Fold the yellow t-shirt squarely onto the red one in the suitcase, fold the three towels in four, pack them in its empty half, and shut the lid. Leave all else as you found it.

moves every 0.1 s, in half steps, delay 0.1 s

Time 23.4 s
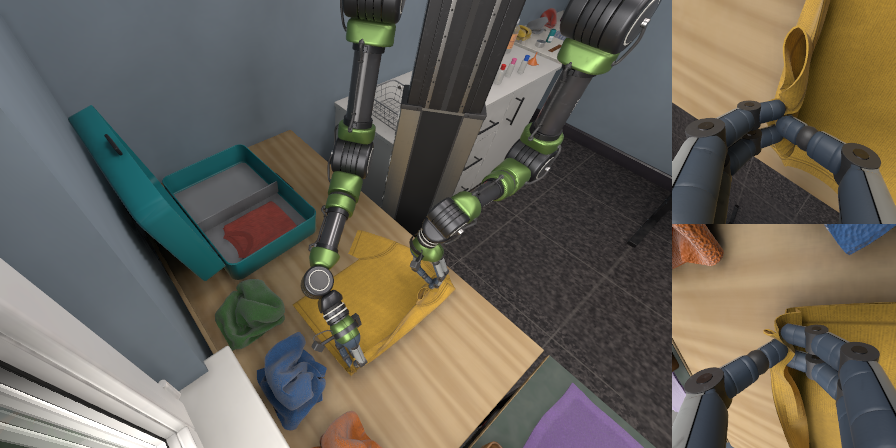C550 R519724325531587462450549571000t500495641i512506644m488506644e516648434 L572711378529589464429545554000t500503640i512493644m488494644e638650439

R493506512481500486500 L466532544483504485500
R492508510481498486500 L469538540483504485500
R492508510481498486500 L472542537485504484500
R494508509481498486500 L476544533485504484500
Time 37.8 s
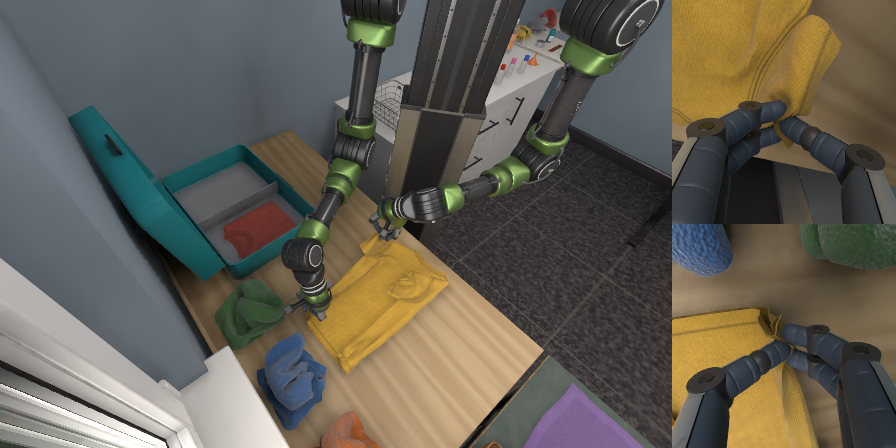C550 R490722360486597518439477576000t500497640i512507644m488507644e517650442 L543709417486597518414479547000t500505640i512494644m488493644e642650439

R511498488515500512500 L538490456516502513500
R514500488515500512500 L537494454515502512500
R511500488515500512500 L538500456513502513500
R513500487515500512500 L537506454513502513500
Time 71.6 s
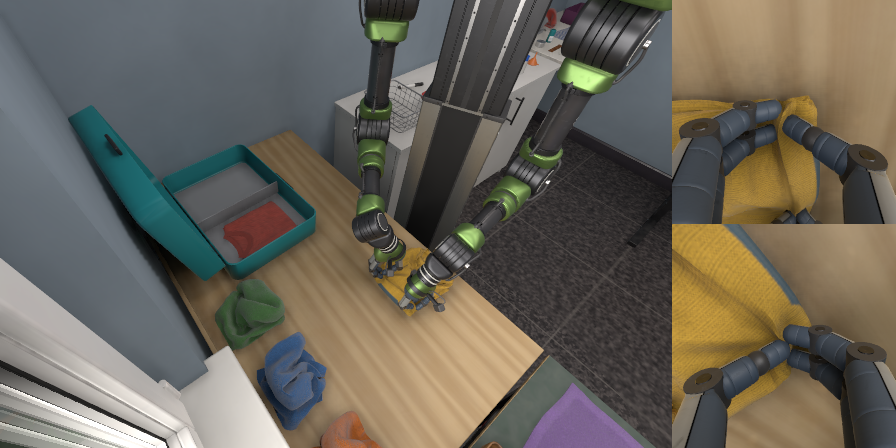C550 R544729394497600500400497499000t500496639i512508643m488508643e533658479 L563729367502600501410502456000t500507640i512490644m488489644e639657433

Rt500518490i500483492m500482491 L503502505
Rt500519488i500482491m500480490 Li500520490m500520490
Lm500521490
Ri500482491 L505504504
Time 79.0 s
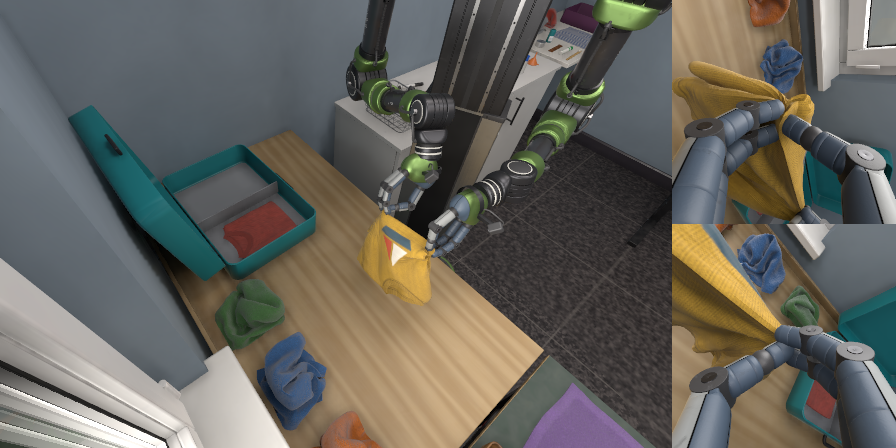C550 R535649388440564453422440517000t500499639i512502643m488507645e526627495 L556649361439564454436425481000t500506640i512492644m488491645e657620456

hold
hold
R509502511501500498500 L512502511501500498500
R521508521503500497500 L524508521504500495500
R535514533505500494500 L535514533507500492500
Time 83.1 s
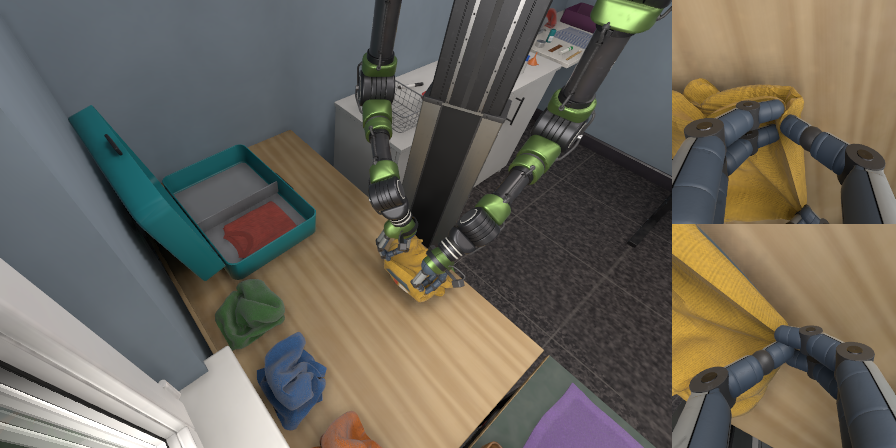C550 R544713397486598490401486500000t500499639i512501643m488507645e533629483 L565713370486599491410483460000t500505640i512491644m488491645e643628437

R446544461506500490500 L448544459508502491500i500520489m500521489
R448540462506500490500 L449540461508500491500
R450538464506500490500 L451536462506500490500
R457534467508500491500 L455532466505500491500
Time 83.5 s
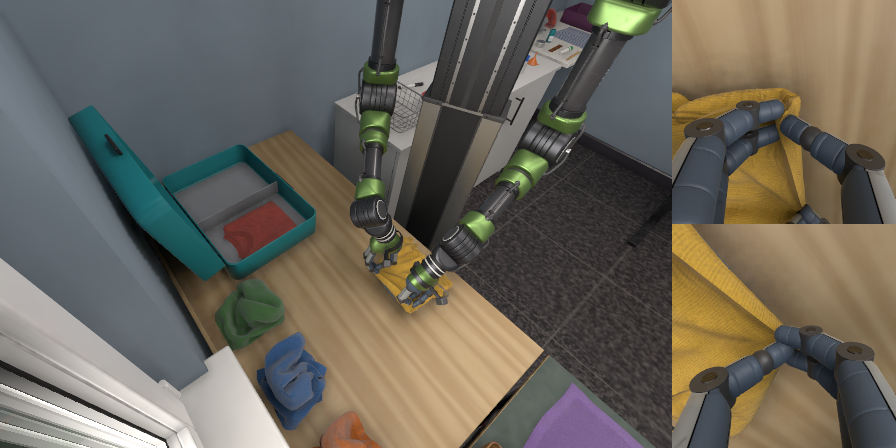C550 R535720390492599494400492500000t500499639i512501643m488507645e532629471 L557720363491599495409490459000t500505640i512491644m488491645e632629426

R463528473 L461528471505500494500
R475518480504500495500 L476518482504500495500
hold
hold
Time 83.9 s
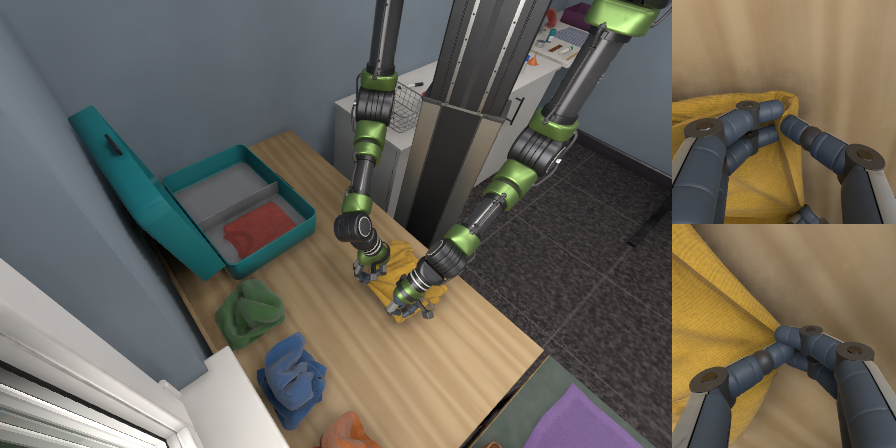C550 R530725386496600497400496500000t500499639i512501643m488507645e530628462 L551725359495600498409495459000t500505640i512491644m488491645e625629419

hold
hold
hold
L500500500
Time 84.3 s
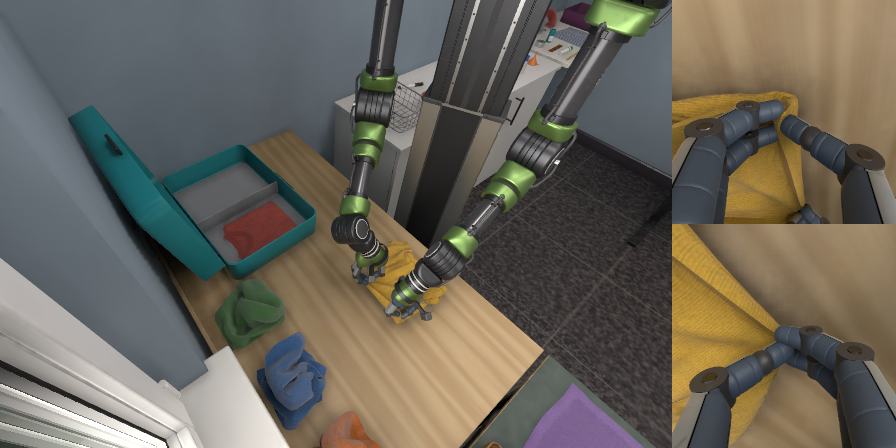C550 R529725386496600497400496500000t500499639i512501643m488507645e530628462 L551725359495600498409495459000t500505640i512491644m488491645e625629419

hold
hold
hold
hold
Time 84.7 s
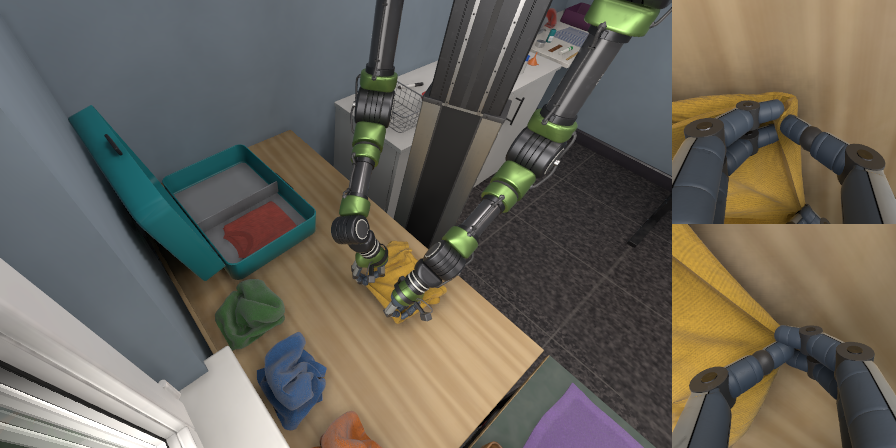C550 R529725385496600497400496500000t500499639i512501643m488507645e530628462 L551725358495600498409495459000t500505640i512491644m488491645e624629419

Rt500514492i500489494m500482491
Rt500510496i500493497m500486494
Rt500507497i500495497m500489495 Lt500484491i500516492m500516492
Rt500499501i500502500m500496498 Lt500489495i500512495m500512495
Rt500490505i500508503m500504501 Lt500493498i500508497m500508497
Rt500487505i500510503m500506501 Lt500496500i500506498m500506498
Rt500486505m500507501 Lt500497500i500505498m500505498
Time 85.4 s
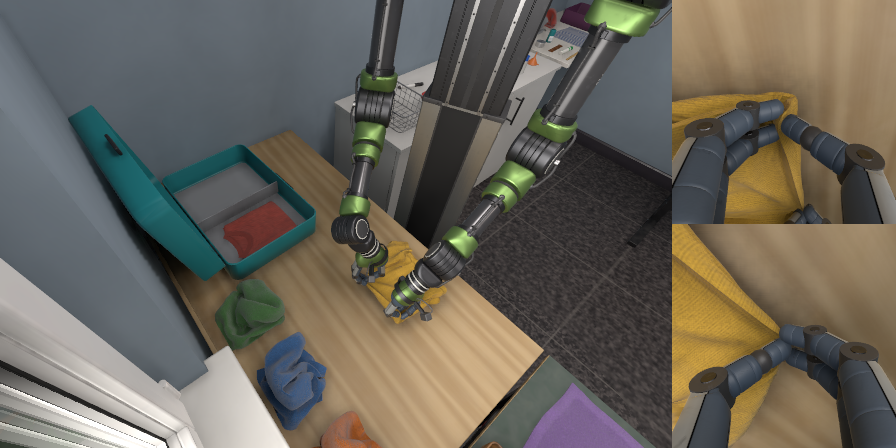C550 R529725385496600497400496500000t500492644i512508646m488509646e530628462 L551725358495600498409495459000t500506641i512491645m488491645e624629419

Rt500493502i500505501m500504501 Lt500499500i500503499m500503499
Lt500500501i500502500m500502500
Rt500499500i500502500m500501500 Lt500502501i500501500m500500501
R502498501t500497500i500504500m500503500 L500498503t500502501i500499500m500499500
R502494501t500499500i500501500m500501500 L500494503t500503501i500499500m500498500
R502486504t500494500i500506500m500506500 L503486503t500511502i500490501m500490501
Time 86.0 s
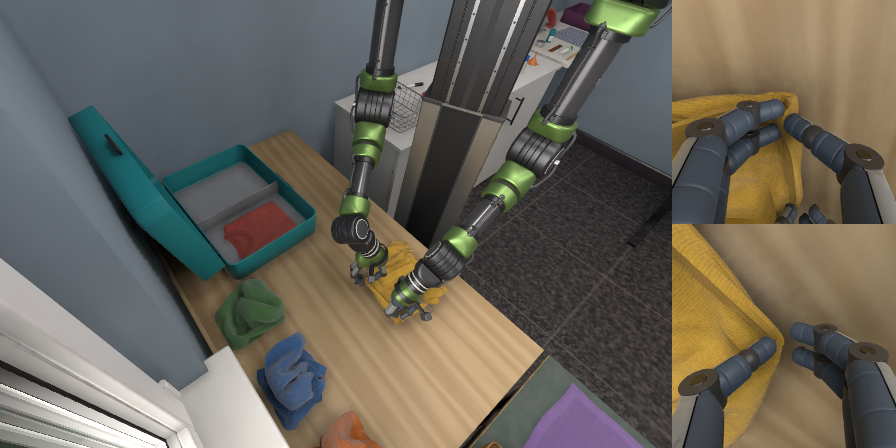C550 R529725385496600497400496500014t500484646i512515646m488514646e530628462 L551725358495600498409495459001t500509643i512491645m488491645e624629419

R505476507t500498500i500502500m500502500 L506476502t500509502i500493501m500492501
R509466514t500494500i500506500m500507500 L512466505t500511501i500489501m500490501
R517456517 L516456509m500493500
R527452529i500504500 L526452512t500505500m500495500
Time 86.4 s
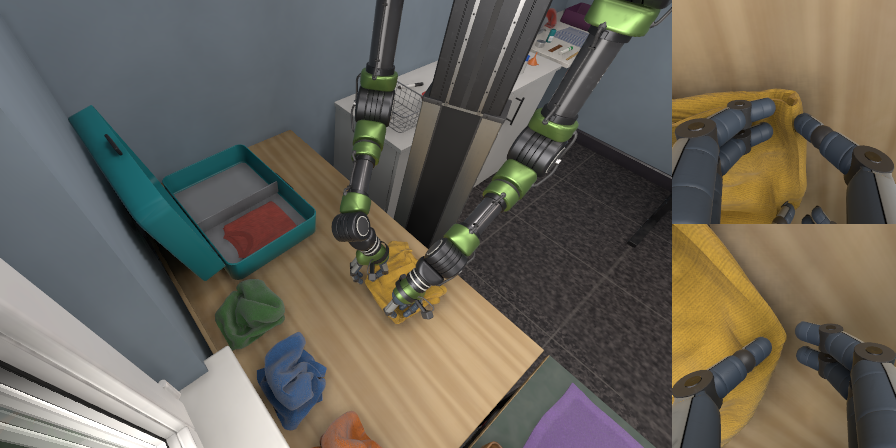C550 R530721386496600497400496500022t500480646i512519647m488519646e531628466 L551721359495600498409495459021t500520645i512482647m488482646e627629422

R536452535 L535452518
R545462545500496500500 L544460523
R551472551501490498500 L551470526500502497500
R557482556503484497500 L554482529501504496500
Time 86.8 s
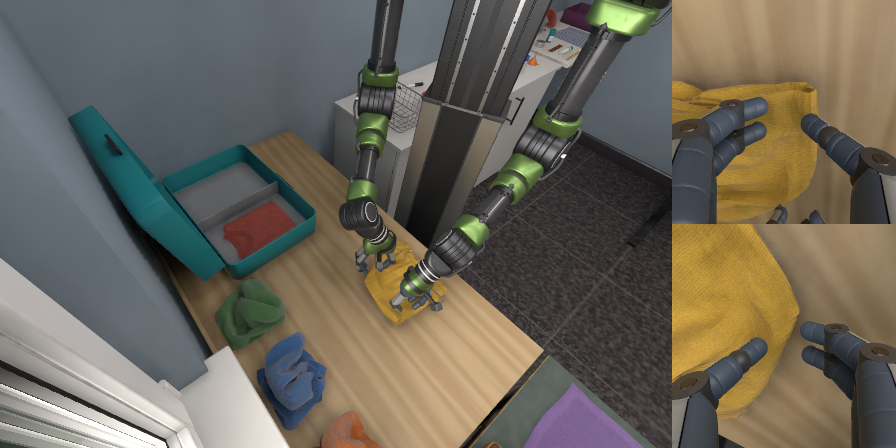C550 R536714392496600497400496499028t500477646i512522647m488522646e533629475 L557714361495600498409495459028t500523645i512478647m488478646e634629428

R562490557504478495500 L556490533502506494500
R563496558504476495500 L557496535502506494500
R563502558504476495500 L557502535502506494500
R563508558504476498500 L556508536502506494500
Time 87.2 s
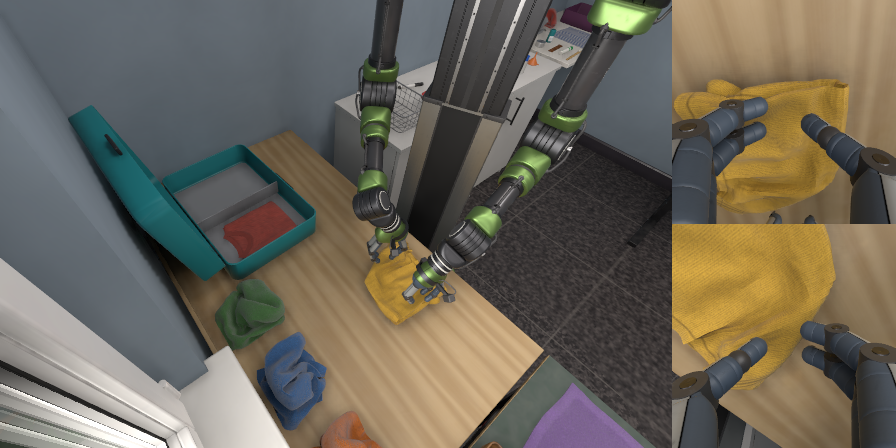C550 R545713401498600498401497488028t500477646i512522647m488522646e533629482 L566713366498600499408498462028t500523645i512478647m488478646e639628434

R563512558504476498500 L556514536502506494500
R560518556503476500500 L552518535501508496500
R556522555500476500500 L550522534501508496500
R550526549499480502500 L544524531501508496500
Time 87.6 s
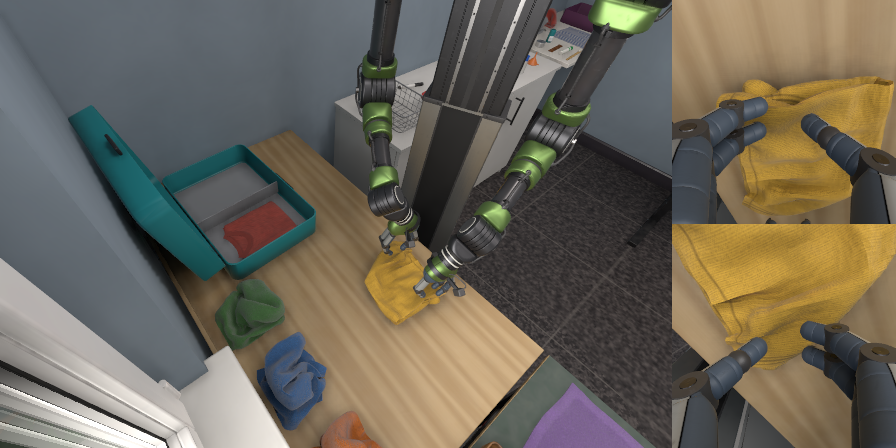C550 R555715409498600500403498475028t500477646i512522647m488522646e532628486 L574715372500600500406501465028t500523645i512478647m488478646e643627440

R545526542499484502500 L539524529501506496500
R533520532499488502500 L528520522
R520512520
hold
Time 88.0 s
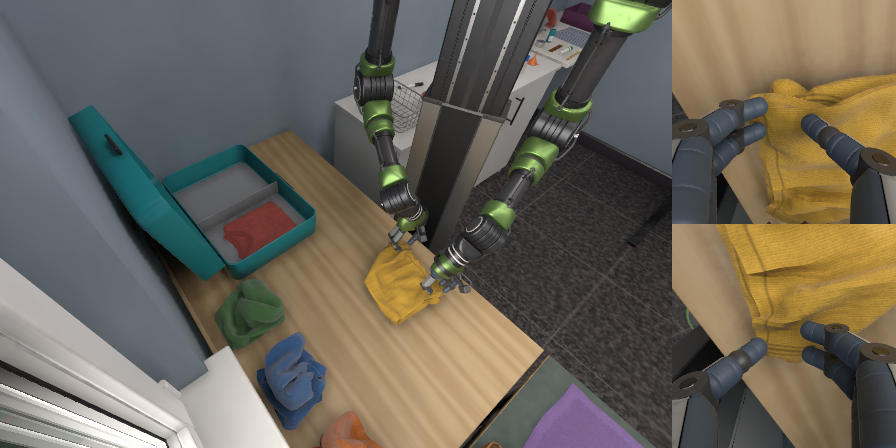C550 R562718416497600499406497466028t500477646i512522647m488522646e531628488 L580718376502600501405503468028t500523645i512478647m488478646e645626443

hold
hold
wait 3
R500504503 L499502502500502500500
R500510506 L497506500
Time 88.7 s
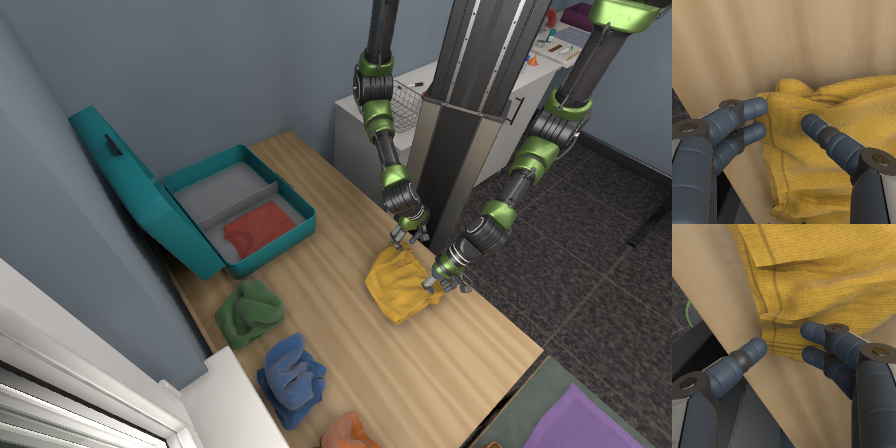C550 R562719416497600499406497465028t500477646i512522647m488522646e530628488 L581719376503600501405503468028t500523645i512478647m488478646e645626443

R499518510 L496512502
R499524513 L493516502
R498530514 L493520502
R498532511 L493522502
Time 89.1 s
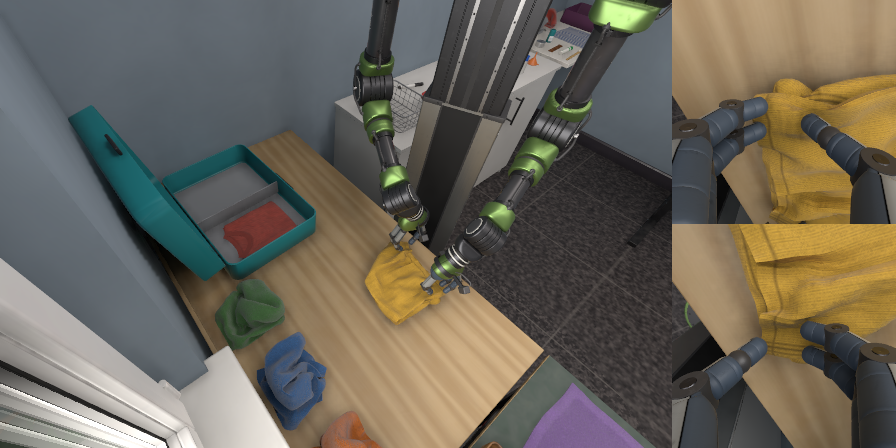C550 R562722418497600499406497465028t500477646i512522647m488522646e530628488 L580721376503600501405503469028t500523645i512478647m488478646e644627441

R498534509 L497524503
R499532504 L500526503
R500528503 L500524500
R500524503 L500520500
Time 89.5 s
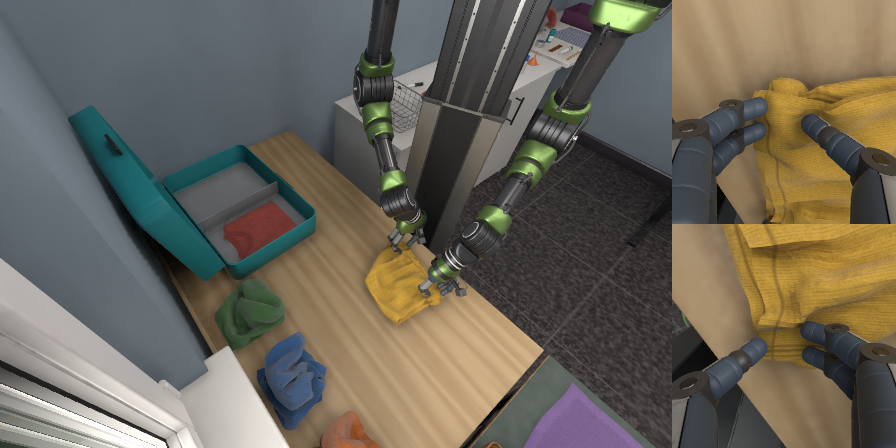C550 R562727419497600499406497465028t500477646i512522647m488522646e531628487 L580725376503600501405503469028t500523645i512478647m488478646e643627440

hold
hold
L500502503
Rm500500501
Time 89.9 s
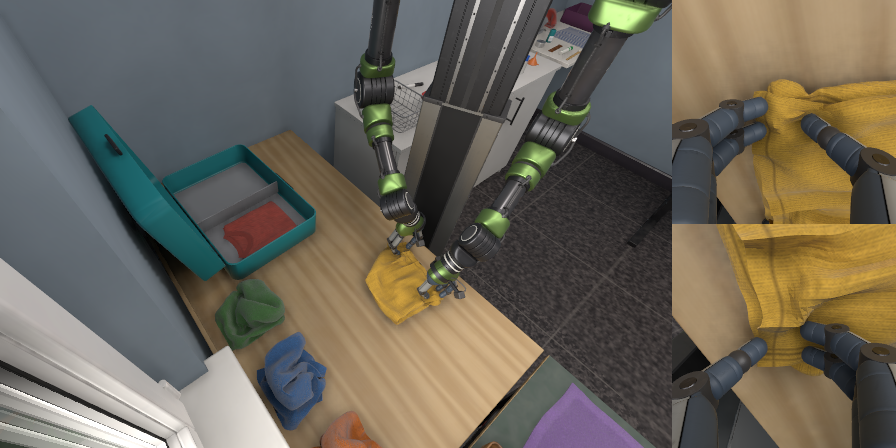C550 R562729419497600498406496465028t500477646i512522646m488522646e531628486 L579727376503600501405503469028t500523645i512478647m488478646e642627439

hold
hold
hold
hold
hold
hold
Lt500501501
Ri500501501
hold
Rm500501501
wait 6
Lt500500499
Rm500500501
hold
hold
hold
hold
Lt500500501
hold
hold
hold
Rm500501501
hold
hold
hold
Lt500501500
hold
hold
Ri500501500
hold
hold
hold
Rm500501500
hold
hold
hold
hold
Rt500501500 Lt500499500
Rt500508498i500494499m500495499 Lt500492498i500506499m500505499
Rt500516494i500488497m500489497 L502502501t500485495i500512497m500511497
Rt500520492i500484495m500485495 Lt500481492i500515495m500515495
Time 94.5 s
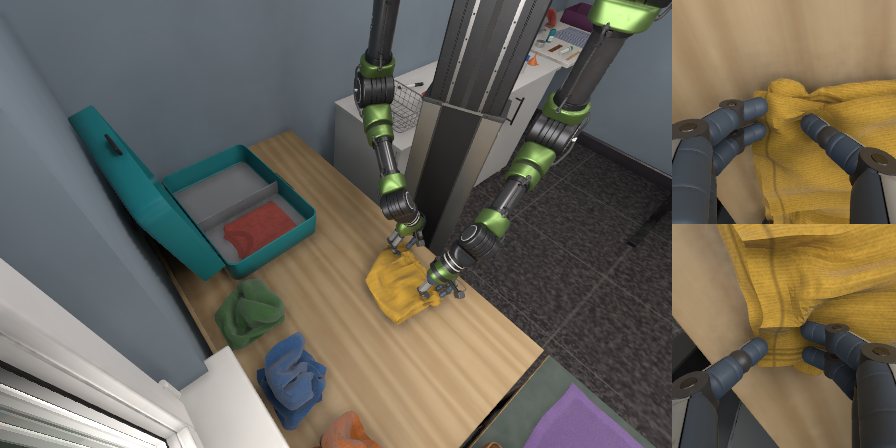C550 R562729419497600498406496465023t500481645i512521646m488521646e531628486 L579727376503600501405503469023t500520645i512480646m488480646e642627439

Rt500519491i500483494m500484495 Lt500482492i500516494m500515495
R500502500t500512495i500488496 Lt500489496
Rt500504500i500495499m500495500 Lt500495499i500505499m500506499
Rt500499502i500498501m500499501 Lt500499501i500503500m500503500
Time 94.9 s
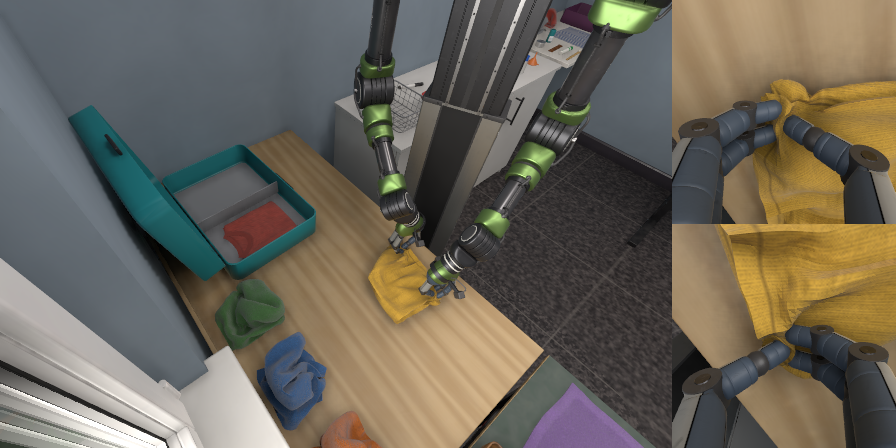C550 R562729419497600498406497465000t500496639i512509643m488509642e531629486 L580727376503600501405503469001t500508640i512490643m488489644e642627439

Rt500497503i500500501m500501501 L502500501t500501502i500501501m500501501
Rt500496503i500501501m500501501 Lt500500501i500502500m500502500
Rt500495503i500502501m500502502
Rt500493504i500505503m500505503 Lt500500501i500501500m500502500
Rt500496502i500503502m500504502 L500500503t500495498i500505498m500506498
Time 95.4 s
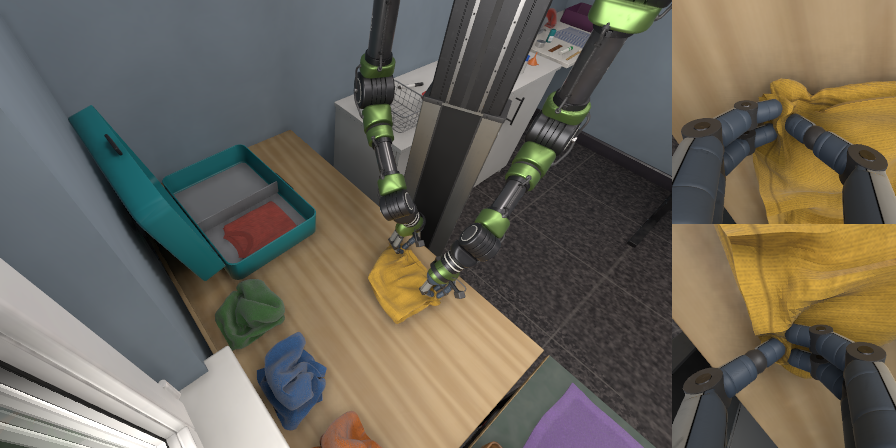C550 R562729419497600499406497465002t500491643i512510644m488510645e531628486 L580727376503600501405503469003t500510643i512490645m488488645e642627439

R497502500t500502499i500499500m500499500 Lt500490496i500509497m500510497
R497502500t500512494i500492497m500493497 L502502504t500481490i500516493m500517493
Rt500519490i500487494m500487494 Lt500478487i500518491m500519491
Rt500518490i500487494m500487494
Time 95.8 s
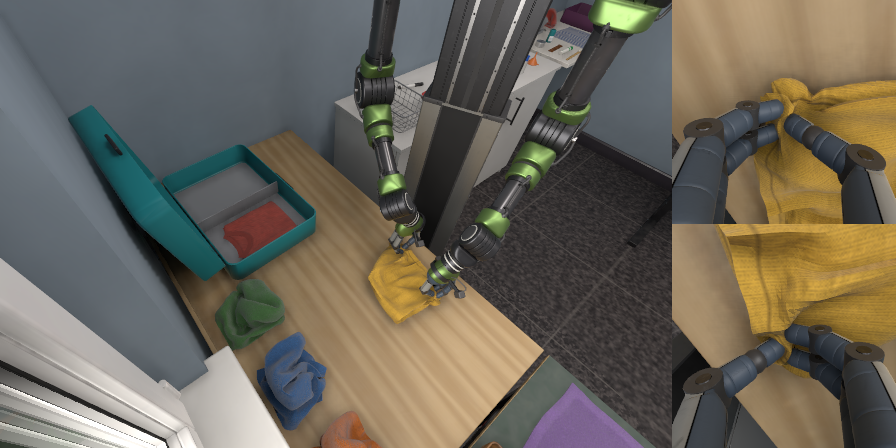C550 R562729419497600498406497465000t500494642i512508644m488508644e531629486 L580727377503600501405503469000t500508642i512491644m488490645e642627439

Rt500515492m500489495 Lt500480489i500517492m500517492
Rt500521487i500482491m500483492 Lt500476485i500520490m500520489
R500500500t500522486i500480490m500482491 L502500501i500521490m500521489
Rt500523485 Lt500475484i500521489
Rm500482491
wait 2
R497490500 L500490500499500502500
R496476499499500502500 L498478499497500503500
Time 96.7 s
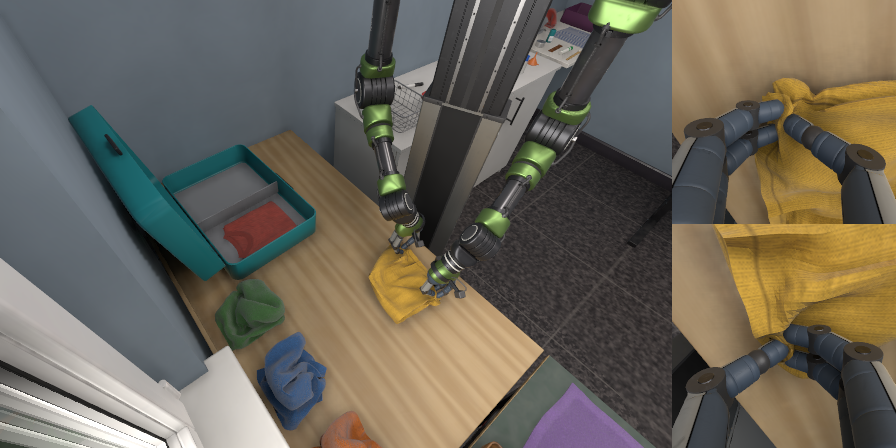C550 R561729418497600499406497465000t500495641i512508644m488506644e531629486 L580727377503600501405503469000t500508642i512491644m488491645e643627439

R493462499497500503500 L500466497495500506500
R491452498496500505500i500480490 L498456496494500510500
R489448498496500505500 L500452494494500510500
R487444497496500505500 L500448494492500512500
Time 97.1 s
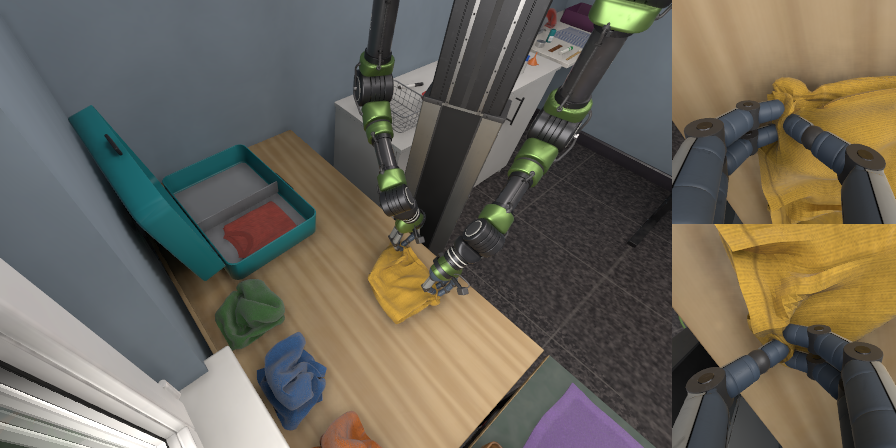C550 R560723418495600497406495465000t500495641i512508644m488506644e530628489 L580721376498600498405498469000t500508642i512492644m488491645e645626443

R483444495495500506500 L497448492494498510500
R477444496493500508500 L497448492494498510500
R471446493493500508500 L494450489494496510500
R468448494493500508500 L494452489492496509500
